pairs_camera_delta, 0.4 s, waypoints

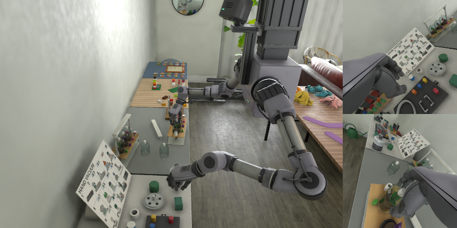R 38 63 1902, 0 90 43, -60 34 -72, 59, tips 15 8 124, 24 82 125, 5 82 126, -12 42 58, -28 40 52. L 29 303 1083, -17 85 50, 94 30 -18, 23, tips 15 -28 124, 22 -66 125, 5 -66 125, -11 -40 66, -27 -38 60. Base. Camera 1092, 1 -89 -46

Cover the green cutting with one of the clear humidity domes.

R: position x=+0 y=+0 z=+0 grip=+7 thumb thumb_x=+0 thumb_y=-4 thumb_z=+0 index index_x=+0 index_y=+4 index_z=+0 middle middle_x=+0 middle_y=+4 middle_z=+0 ring ring_x=+0 ring_y=+0 ring_z=-1 little little_x=+0 little_y=+0 little_z=+0 | L: position x=+0 y=+0 z=+0 grip=+1 thumb thumb_x=+0 thumb_y=+0 thumb_z=+0 index index_x=+0 index_y=+1 index_z=+0 middle middle_x=+0 middle_y=+0 middle_z=+0 ring ring_x=+0 ring_y=+0 ring_z=+0 little little_x=+0 little_y=+0 little_z=+0 | base forward=+0 left=+0 turn_left=+0.0
